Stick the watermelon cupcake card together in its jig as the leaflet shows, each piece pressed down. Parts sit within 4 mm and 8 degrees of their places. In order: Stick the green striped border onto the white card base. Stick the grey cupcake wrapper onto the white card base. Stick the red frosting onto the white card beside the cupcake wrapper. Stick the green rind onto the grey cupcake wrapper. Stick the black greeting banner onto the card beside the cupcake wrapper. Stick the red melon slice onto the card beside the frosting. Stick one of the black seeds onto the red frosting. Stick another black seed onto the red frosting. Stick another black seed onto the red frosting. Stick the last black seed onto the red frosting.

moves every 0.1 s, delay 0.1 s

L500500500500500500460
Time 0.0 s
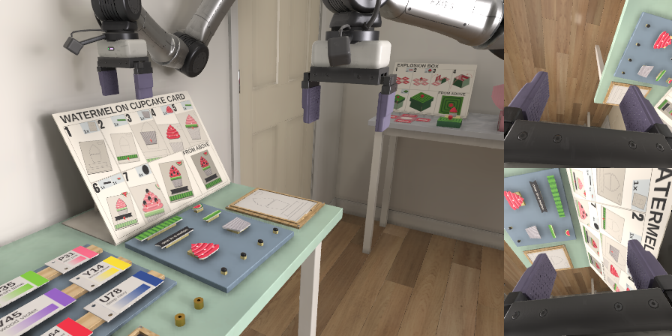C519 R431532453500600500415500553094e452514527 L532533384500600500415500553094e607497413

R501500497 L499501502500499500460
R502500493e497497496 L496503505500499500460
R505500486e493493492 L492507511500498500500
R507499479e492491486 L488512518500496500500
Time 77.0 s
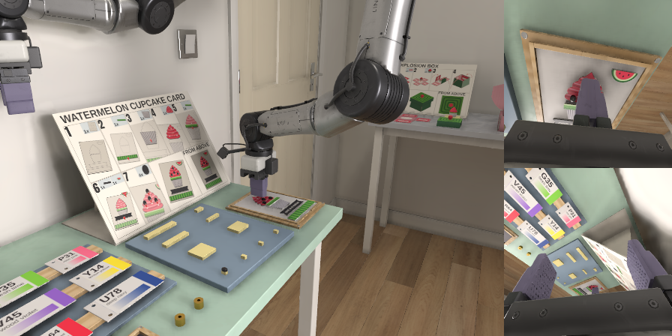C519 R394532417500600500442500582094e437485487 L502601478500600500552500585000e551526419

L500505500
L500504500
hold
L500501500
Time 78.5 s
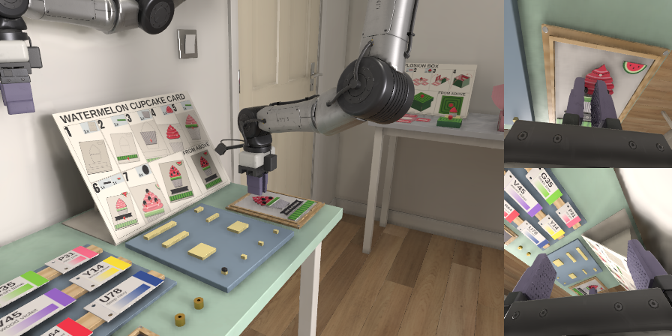C519 R394532417500600500442500582094e437485487 L501596472500600500553500585017e551525415

L486491442
L486492439500501500500
L486494438e500479463
L485496438500501500500
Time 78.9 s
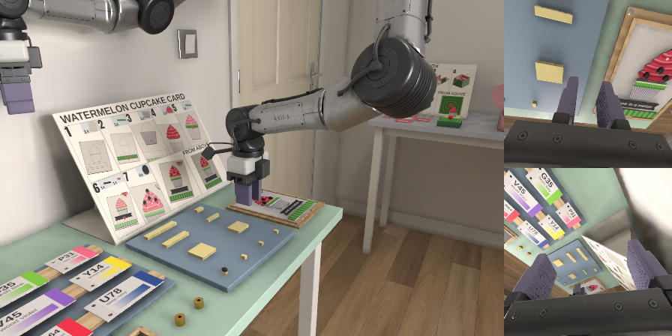C519 R394532417500600500442500582094e437485487 L495592447500600500554500584027e553518399

L485498438
L486499438
L486501437500501500500
L486502439
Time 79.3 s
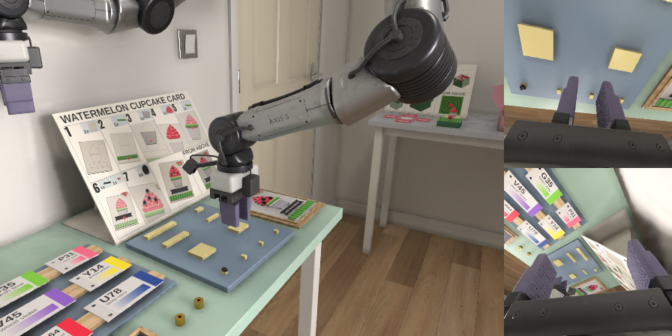C519 R394532417500600500442500582094e437485487 L489591420500600500555500584027e553510386

L488504449
L491505460
L494506474
L496506485
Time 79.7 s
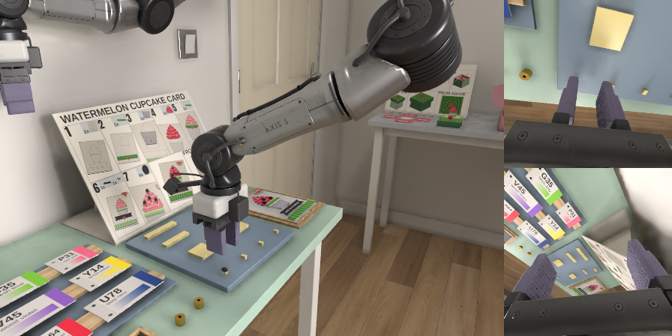C519 R394532417500600500442500582094e437485487 L484593399500600500555500583027e552504380

L499504494
hold
L500500500
hold
hold
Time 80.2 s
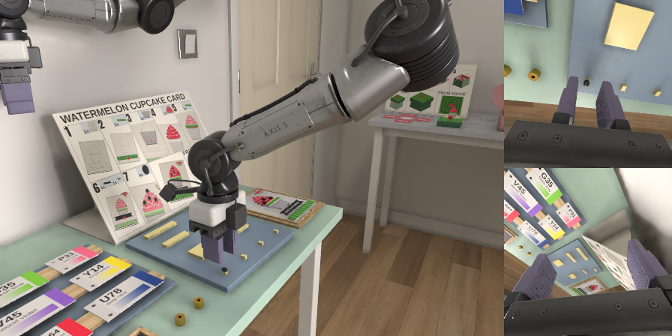C519 R394532417500600500442500582094e437485487 L484595396500600500555500583027e551504380

L500508500
L499515500
L500515501
L500511500500501500494
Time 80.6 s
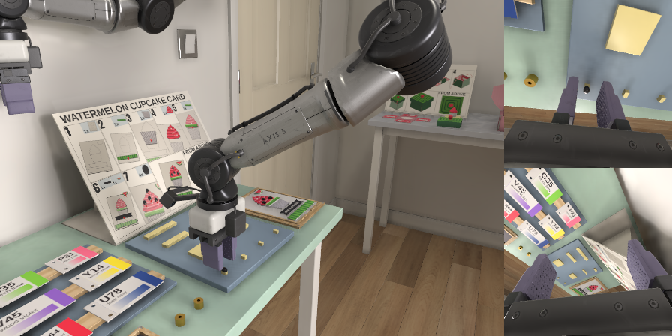C519 R394532417500600500442500582094e437485487 L484599397500600500555500583027e549506382

L500507499
L500503500500500500473
L500501500
hold
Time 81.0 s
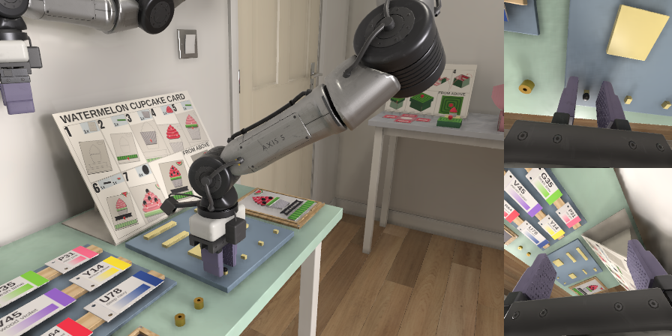C519 R394532417500600500442500582094e437485487 L484601397500600500556499583024e548507383

hold
hold
hold
hold
hold
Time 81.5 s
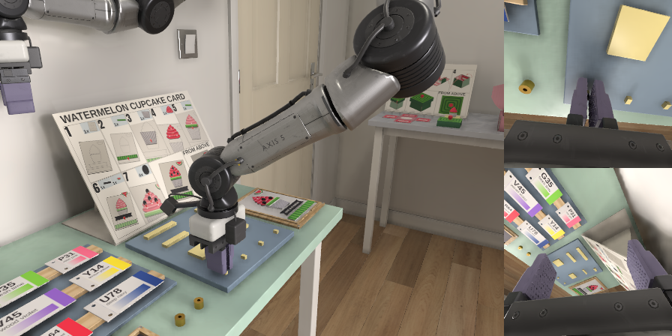C519 R394532417500600500442500582094e437485487 L484601397500600500556500583007e548507384

L501495502
L502489507
L504486518e505496494
L506485532500499500500
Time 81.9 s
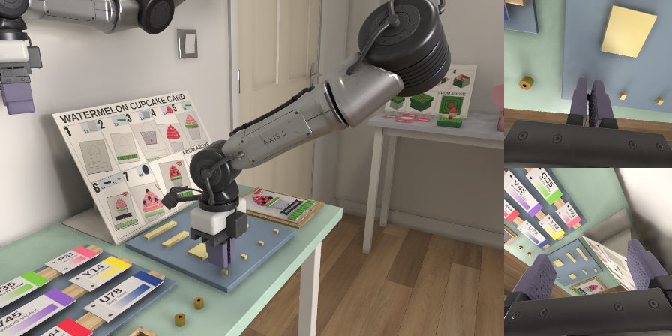C519 R394532417500600500442500582094e437485487 L484598399500600500556500583007e549506383

L508487546
L511491555
L512494560
L511496561500499500500
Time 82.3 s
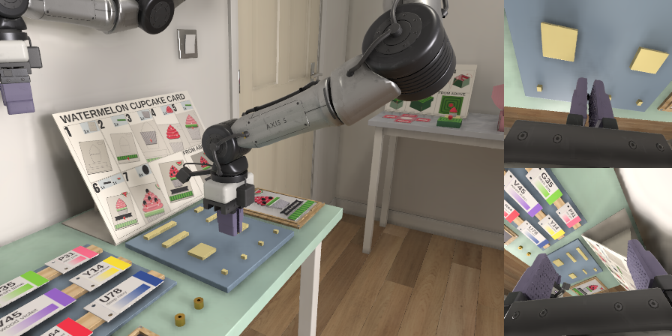C519 R394532417500600500442500582094e437485487 L488593419500600500555500583007e552508384

L511498560
L511500560
L512501560
L512503560500499500500e494517532
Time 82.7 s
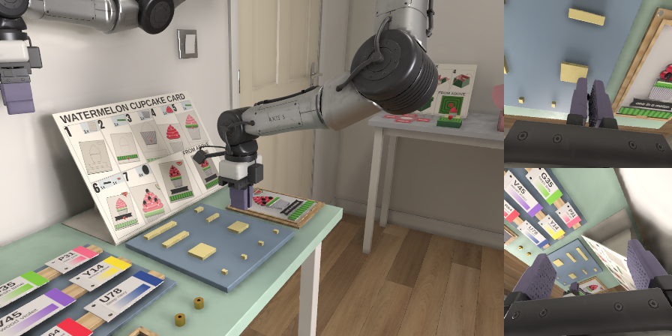C519 R394532417500600500442500582094e437485487 L493592446500600500554500584007e551516395

L512505560
L510506558
L509508549500499500500
L508509538
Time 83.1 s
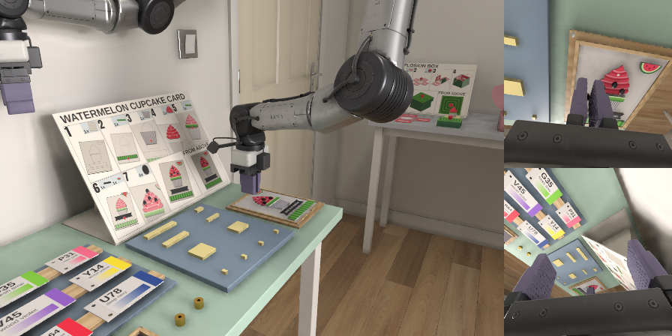C519 R394532417500600500442500582094e437485487 L497595471500600500553500585007e549523410

L505509523
L502508513
L501505504
hold
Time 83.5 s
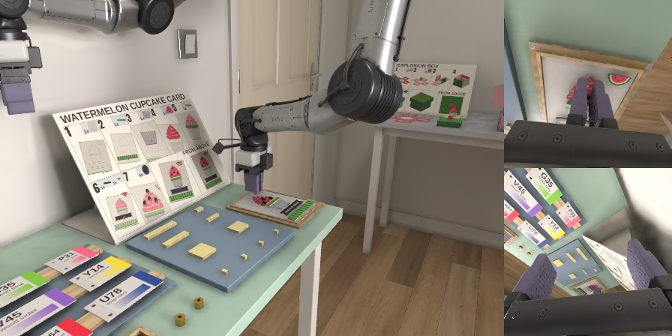C519 R394532417500600500442500582094e437485487 L499598480500600500553500585007e548526420

hold
L500500500
hold
hold
L500506500
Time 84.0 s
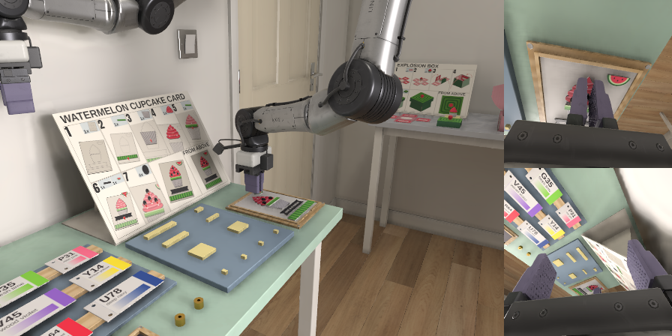C519 R394532417500600500442500582094e437485487 L499598480500600500553500585007e548526420

L500511500
L500511500
L500508500501500500510
L500505500500500500507
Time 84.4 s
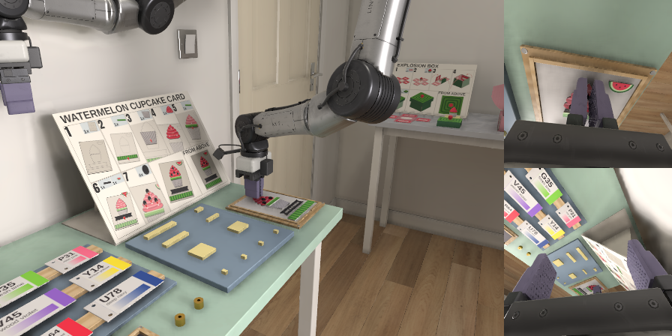C519 R394532417500600500442500582094e437485487 L499602480500600500553500585007e548527422

L500502500500500500500
hold
hold
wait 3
L500495500
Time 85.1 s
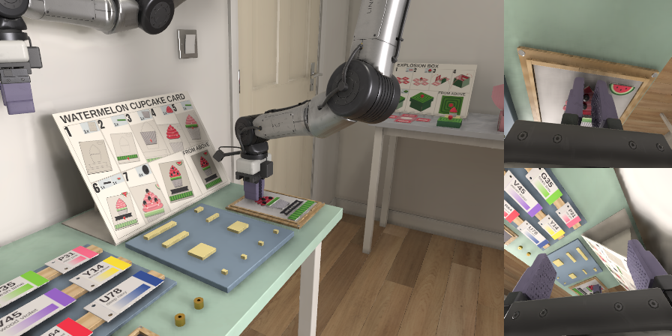C519 R394532417500600500442500582094e437485487 L499603480500600500553500585014e548527422

L500491500500500500486
L500493500
hold
L500500500
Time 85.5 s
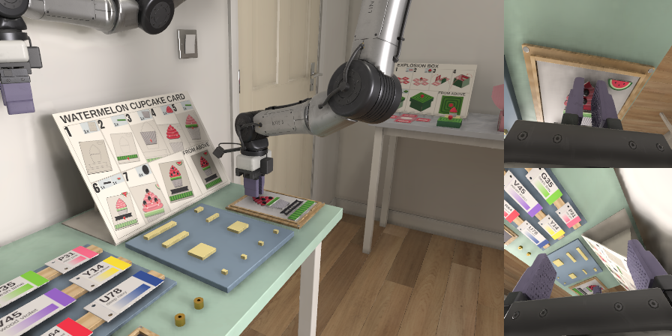C519 R394532417500600500442500582094e437485487 L499601480500600500553500585010e548526421

hold
hold
hold
L500503500
L500505500
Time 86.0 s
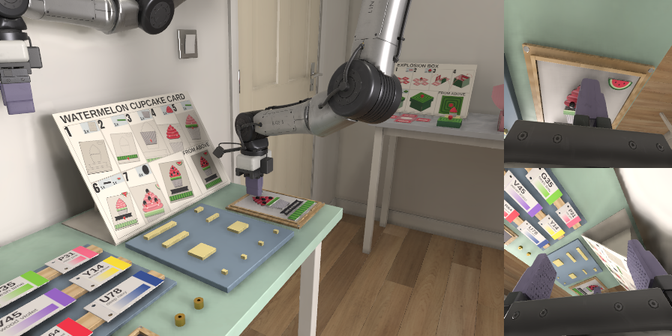C519 R394532417500600500442500582094e437485487 L499601480500600500553500585000e548526421

L500504500
L500502500
L500502500
hold
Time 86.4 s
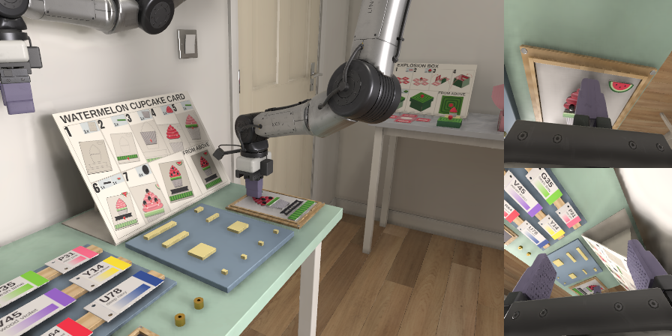C519 R394532417500600500442500582094e437485487 L499602480500600500553500585000e548527422

hold
L500501500
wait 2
L500497500
L501491499500500500540
L504483497500500500540
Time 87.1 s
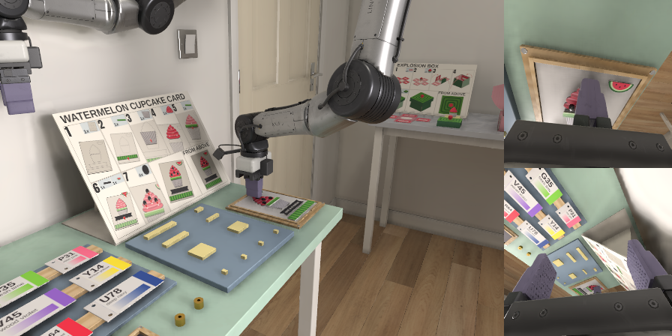C519 R394532417500600500442500582094e437485487 L499602480500600500553500585000e548527422

L509476494500500500540e507496483
L521472486500500500540e516494474
L534471478500500500540e527492467
L544473473500500500540e536489464
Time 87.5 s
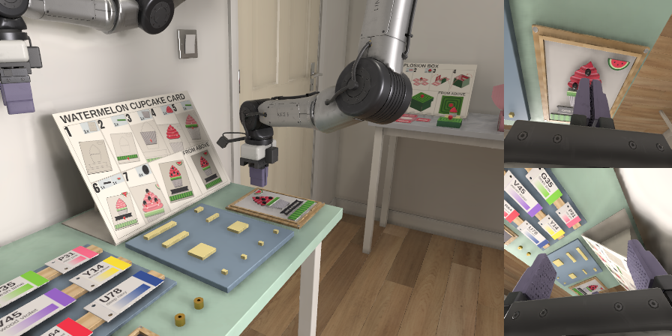C519 R394532417500600500442500582094e437485487 L504592477500600500553500585007e552525414

L546477472500500500540e539486464
L542482474500500500540e535485469
L534488479500500499540
L523493486500500499540
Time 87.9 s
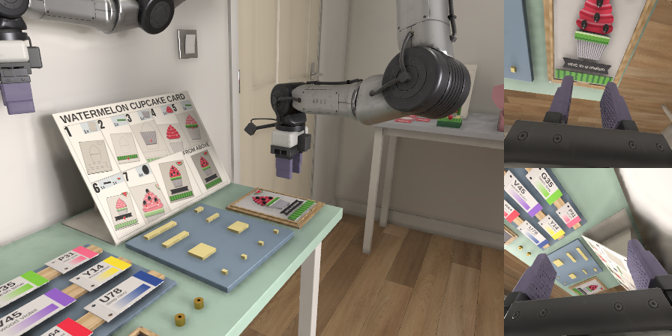C519 R394532417500600500442500582094e437485487 L522581466500600500553500585043e568519400

L514496491499500500540
L507498496499500500533
hold
hold
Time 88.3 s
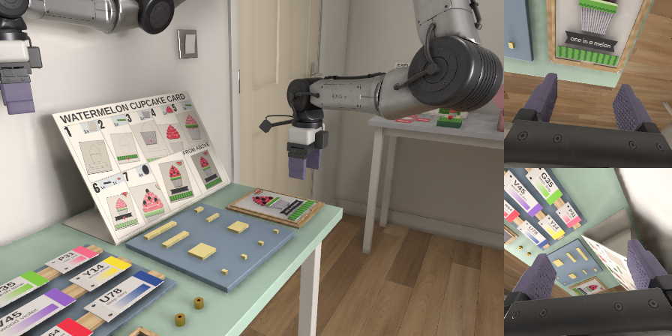C519 R395532417500600500442500582094e437485487 L530579462500600500553500585079e574516395

hold
hold
hold
hold
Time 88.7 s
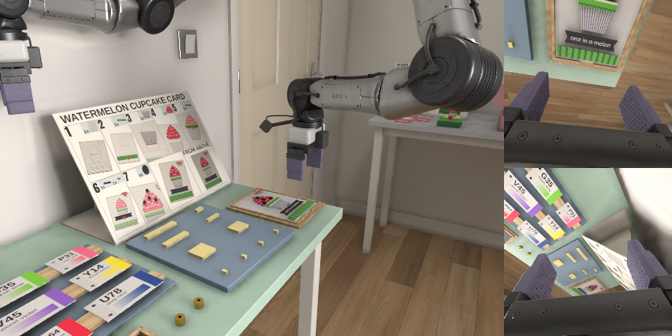C519 R394532417500600500442500582094e437485487 L530579462500600500553500585094e574516395

hold
hold
hold
hold
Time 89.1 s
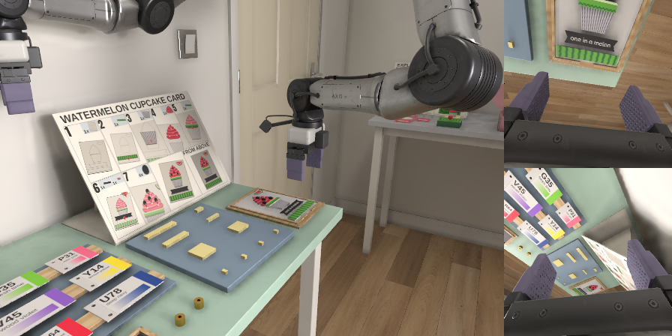C519 R394532417500600500442500582094e437485487 L530579462500600500553500585094e574516395

hold
hold
hold
hold
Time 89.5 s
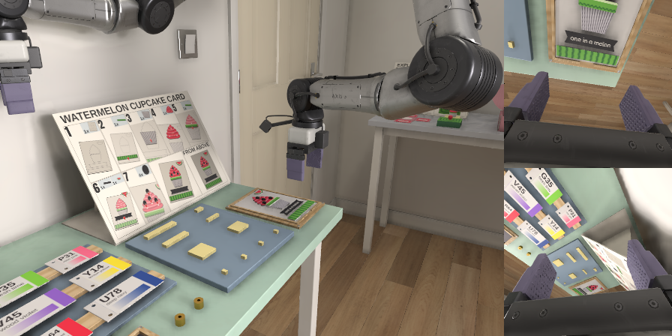C519 R394532417500600500442500582094e437485487 L530579462500600500553500585094e574516395

done
